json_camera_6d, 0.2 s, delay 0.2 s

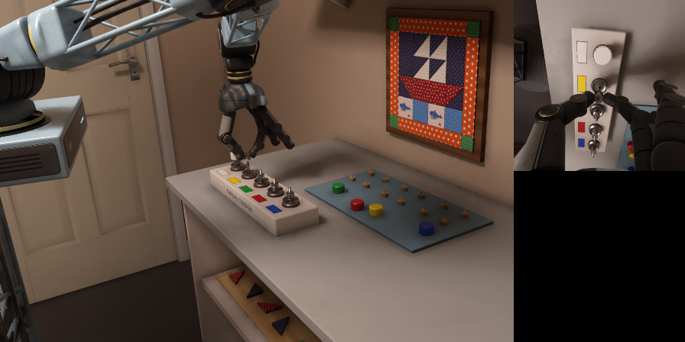R -25 -52 1372, 8 93 35, 88 -23 42, 13, tips 0 -20 175, 30 100 175, 0 16 177, -30 108 170. Base. Camera 541, -8 -93 -35
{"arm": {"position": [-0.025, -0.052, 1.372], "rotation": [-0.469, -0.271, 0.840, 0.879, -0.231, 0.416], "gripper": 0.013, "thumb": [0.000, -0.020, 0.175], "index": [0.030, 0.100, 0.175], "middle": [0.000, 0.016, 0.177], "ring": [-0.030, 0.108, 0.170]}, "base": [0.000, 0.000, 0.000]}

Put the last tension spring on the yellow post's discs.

{"arm": {"position": [-0.023, -0.046, 1.375], "rotation": [-0.470, -0.271, 0.840, 0.879, -0.232, 0.417], "gripper": 0.000, "thumb": [0.000, -0.014, 0.173], "index": [0.030, 0.100, 0.175], "middle": [0.000, 0.005, 0.173], "ring": [-0.030, 0.109, 0.170]}, "base": [0.000, 0.000, 0.000]}
